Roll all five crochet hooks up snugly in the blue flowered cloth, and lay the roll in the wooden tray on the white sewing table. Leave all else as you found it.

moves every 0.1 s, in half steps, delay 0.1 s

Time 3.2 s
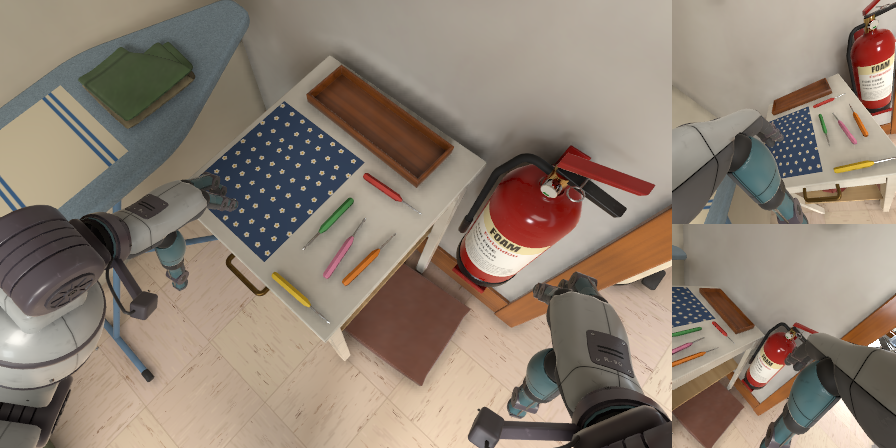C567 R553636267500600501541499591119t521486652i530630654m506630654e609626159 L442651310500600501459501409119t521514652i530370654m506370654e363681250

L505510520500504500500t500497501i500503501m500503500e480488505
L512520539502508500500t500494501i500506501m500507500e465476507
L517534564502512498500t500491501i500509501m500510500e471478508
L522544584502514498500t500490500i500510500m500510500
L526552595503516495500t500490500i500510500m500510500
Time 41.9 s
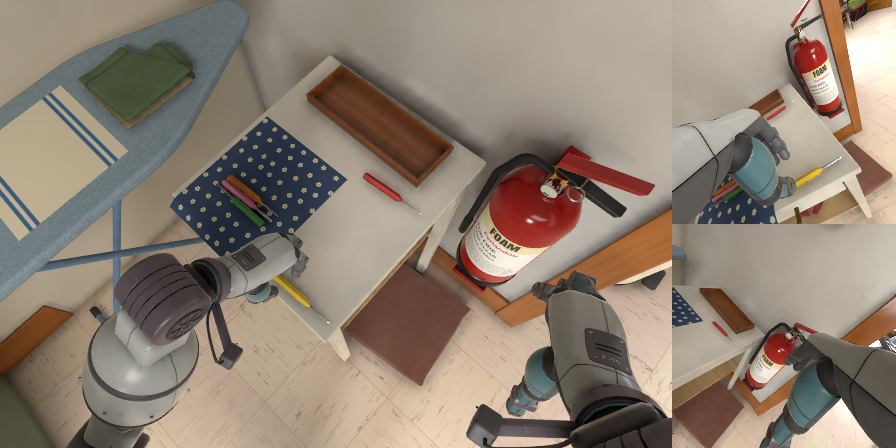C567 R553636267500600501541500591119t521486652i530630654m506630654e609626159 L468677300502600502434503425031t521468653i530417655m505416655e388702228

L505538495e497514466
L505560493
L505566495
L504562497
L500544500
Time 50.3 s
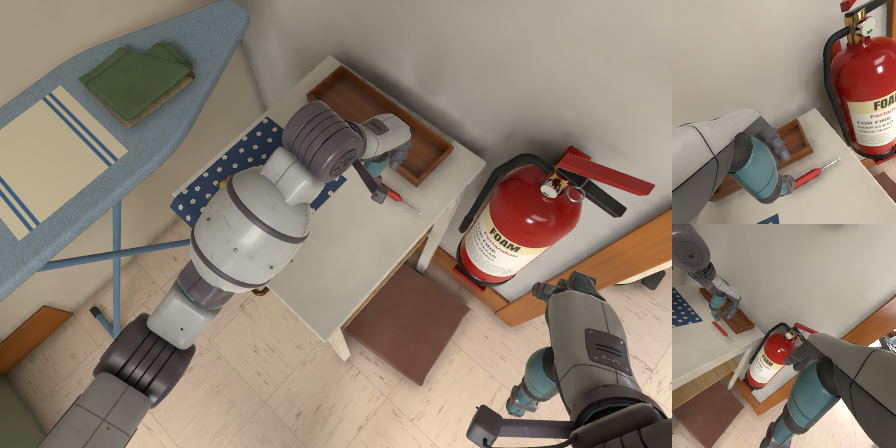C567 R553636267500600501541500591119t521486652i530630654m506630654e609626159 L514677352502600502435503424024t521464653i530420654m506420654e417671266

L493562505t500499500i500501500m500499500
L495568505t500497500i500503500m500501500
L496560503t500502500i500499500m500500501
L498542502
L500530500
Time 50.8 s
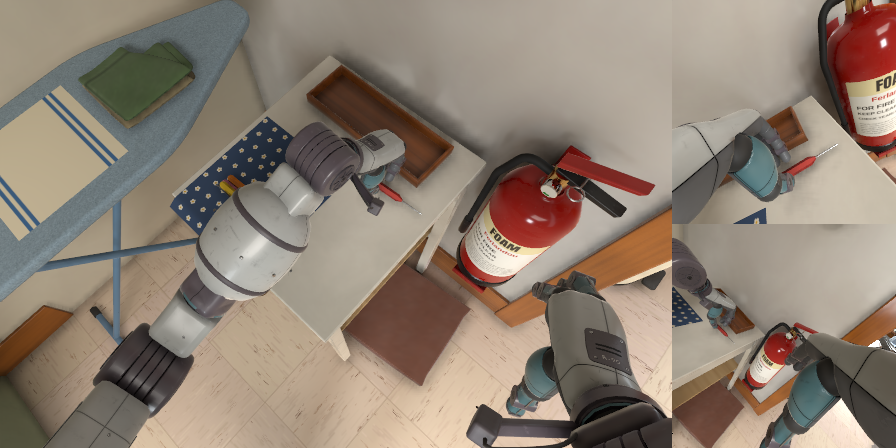C567 R553636267500600501541500591119t521486652i530630654m506630654e609626159 L513690353502600502436502424021t521462653i530421654m506420655e414676263

L500524500
L500512500m500500499
hold
L500504500t500499500i500501500m500503499
Lt500496500i500504500m500505500
hold
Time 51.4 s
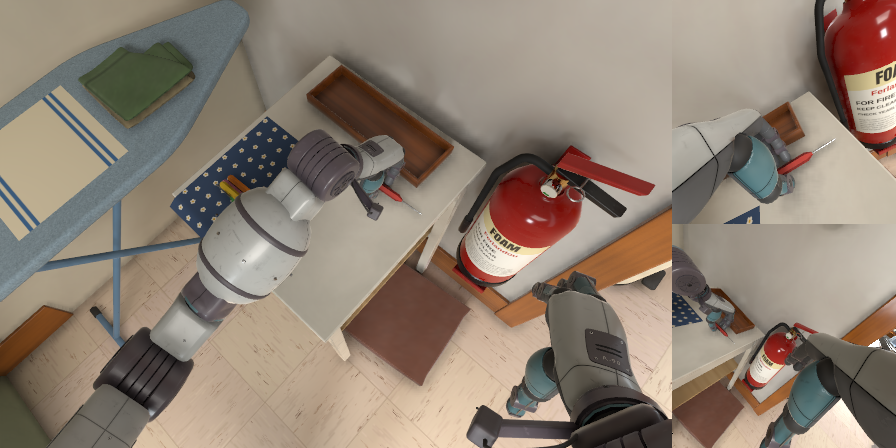C567 R553636267500600501541500591119t521486652i530630654m506630654e609626159 L513694353502600502436503424023t521463653i530421654m506421654e414677262

Li500505500m500504500
Lt500496500i500505500m500505500
Lt500496500i500505500
Lt500496500i500505500m500505500
Lt500495500i500505500m500505500
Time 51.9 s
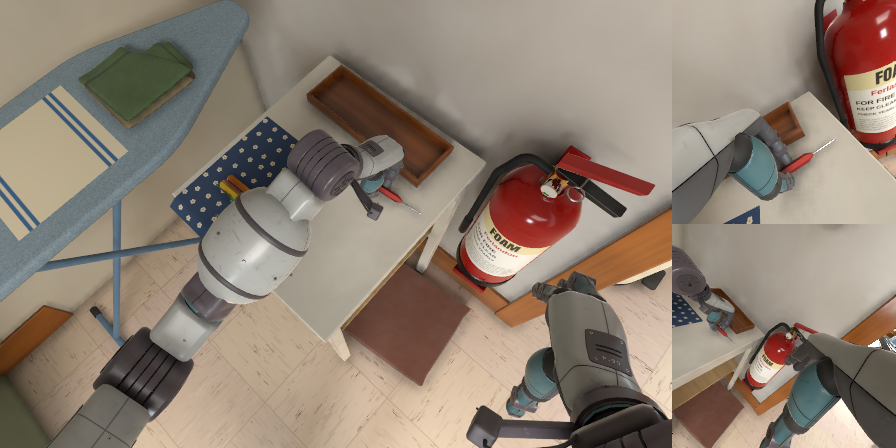C567 R553636267500600501541500591119t521486652i530630654m506630654e609626159 L513694353502600502435502424012t521460653i530428655m506428654e414677262

Lt500499500i500500499m500505500
Lt500496499i500502499m500500499
Lt501493498i500504499m500500499
Li500504499
Lt501493498i500504499m500502499
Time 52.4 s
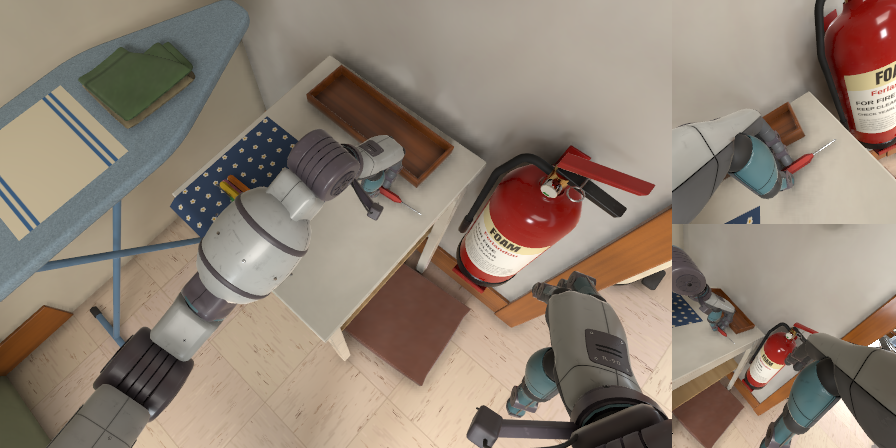C567 R553636267500600501541500591119t521486652i530630654m506630654e609626159 L513694353502600502435503424008t521459654i530430654m506431654e414677262

hold
Lt500493498
hold
hold
L500482500
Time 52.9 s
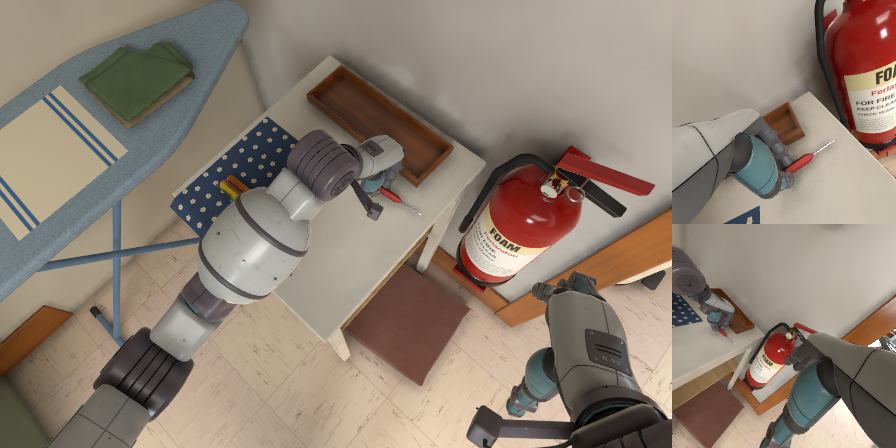C567 R553636267500600501541500591119t521486652i530630654m506630654e609626159 L513694353502600502436503424007t521458653i530431655m506431654e414677261

L498458500
L490430501498502502500
L474422502495502507500
L438442503491500509500
L404472505487500510500
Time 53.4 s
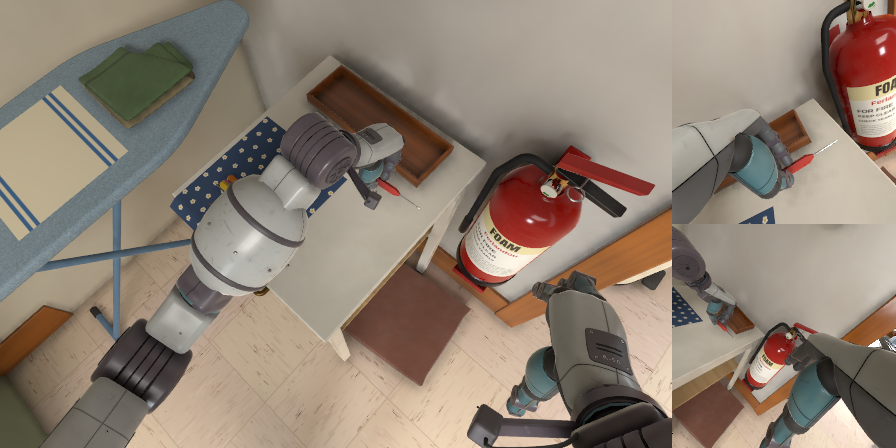C567 R553636267500600501541500591119t521486652i530630654m506630654e609626159 L511683353500600501435500424007t521458653i530431655m506431654e414673265

L383496504487502510500
L379500505489502510500
L381502505489502510500
L381500505489500510500
L381500505489500510500
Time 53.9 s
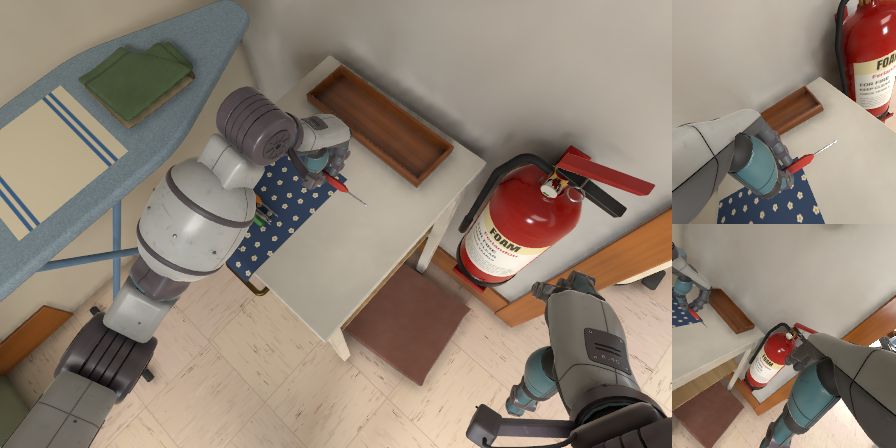C567 R553636267499600501541500591119t521486652i530630654m506630654e609626159 L484679353492599492435489425007t521458653i530431655m506431654e399672267

L381504503489500510500
L381502505489502510500
L383504504489502510500
L394512505489502510500
L411524502489500510500
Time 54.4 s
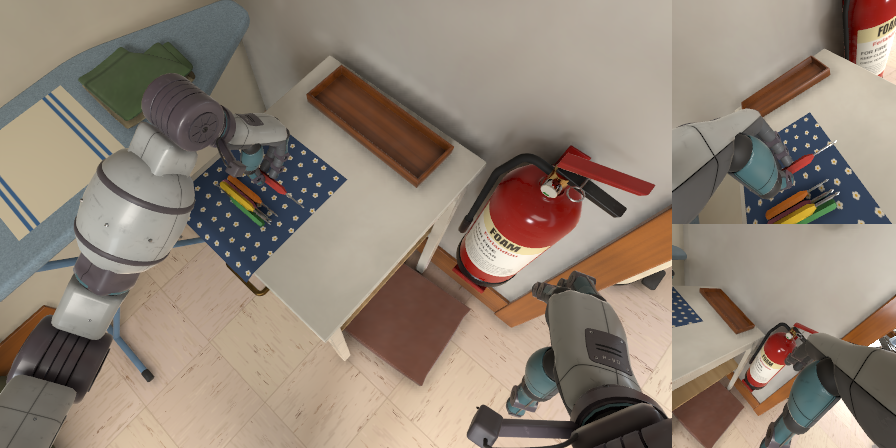C567 R553636267499600501541500591119t521486652i530630654m506630654e609626159 L454679354485598484435478427007t521458653i530431655m506431654e381670267

L446532502493500507500
L478536501495500505500
L498534500
L502528502t501495499i500503499
L502516500t500498500i500501500m500501500
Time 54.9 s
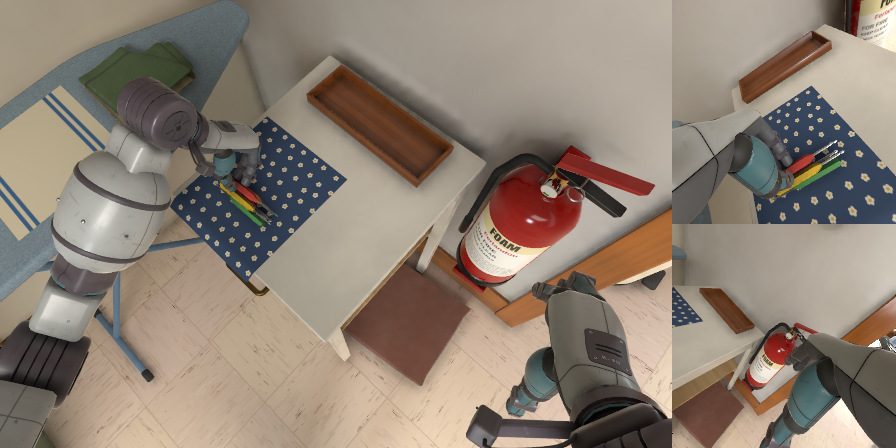C567 R553636267500600501541500591119t521486652i530630654m506630654e609626159 L442686354480596478436471429007t521458653i530431655m506431654e374670265

L500506500t500501500i500499500m500499500
hold
Lt500501500i500499500m500499500
Lt500502500i500496500m500496500
Lt500506500i500492500m500492500
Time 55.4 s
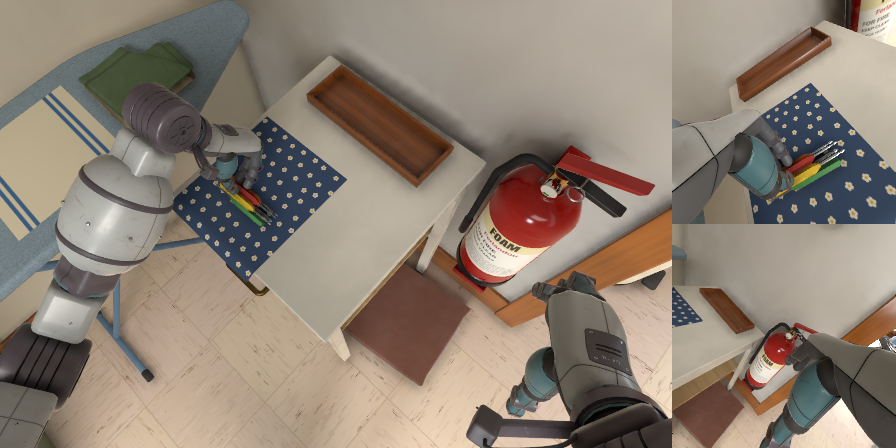C567 R553636267500600501541500591119t521486652i530630654m506630654e609626159 L442689354480596479436471429009t521459653i530429655m506430654e374671264

Lt500505500i500492500m500492500
Lt500502500
hold
hold
hold
R477510505504500497500t500503501i500497501m500496500 L500484500
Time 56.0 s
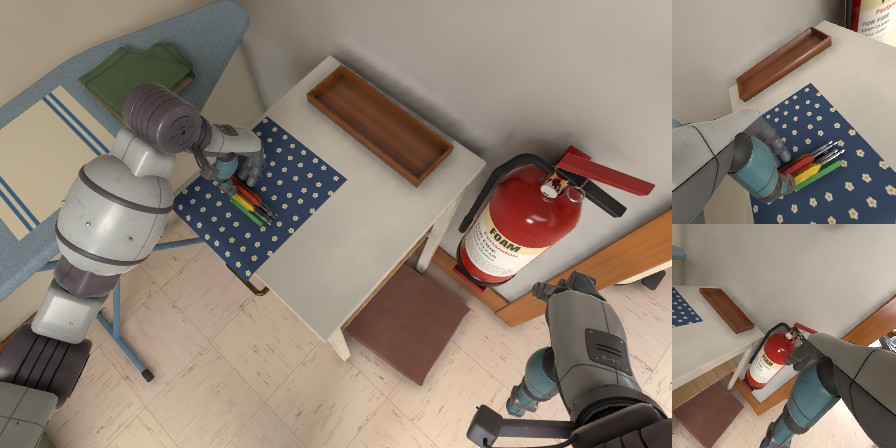C567 R553636267500600501541500591119t521486652i530630654m506630654e609626159 L442689354480596479436471429022t521463653i530421655m506421654e374671264

R451520513506502497500t500506501i500493501m500493500 L498468498t500501500i500499500m500499500
R418532522509502495500t500510501i500490501m500490500 L492460497504500497500t500505500i500496500m500495500
R401538526513504492500t500511500i500490500m500490500 L483466492507500493500t500508500i500492500m500492500
R387546528515504492500t500510500i500491500m500489500 L476474487511500490500t500510500i500490500m500490500
R385544528515504492500t500510500i500490500m500489500e463512584 L471480484512500486500t500508500m500492500
